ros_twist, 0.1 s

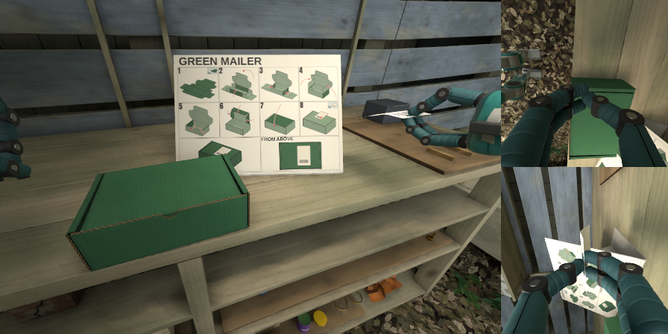R 445 -456 949, 99 0 -16, -16 -1 -99, 0, tips 0 -7 145, 12 5 146, -12 6 146. L 459 150 951, 9 0 -100, 100 3 9, 0, tips 0 5 145, 12 -3 146, -12 -5 146. Base. Head -20 30. Camera 193 -31 1059, 81 -30 -50, -34 -94 0

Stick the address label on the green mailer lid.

right_twist: {linear: {x: -0.011, y: 0.245, z: 0.001}, angular: {x: 0.00, y: 0.00, z: 0.00}}
right_gripper: {position: 0.000}
right_thumb: {thumb_x: 0.000, thumb_y: 0.000, thumb_z: 0.000}
right_index: {index_x: 0.000, index_y: 0.000, index_z: 0.000}
right_middle: {middle_x: 0.000, middle_y: 0.000, middle_z: 0.000}
left_twist: {linear: {x: 0.073, y: -0.101, z: -0.012}, angular: {x: 0.05, y: 0.10, z: -0.08}}
left_gripper: {position: 0.000}
left_thumb: {thumb_x: 0.000, thumb_y: 0.000, thumb_z: 0.000}
left_index: {index_x: 0.000, index_y: 0.000, index_z: 0.000}
left_middle: {middle_x: 0.000, middle_y: 0.000, middle_z: 0.000}
cmd_vel: {linear: {x: 0.000, y: 0.000}, angular: {z: 0.00}}
head: {pan: 0.00, tilt: 0.00}
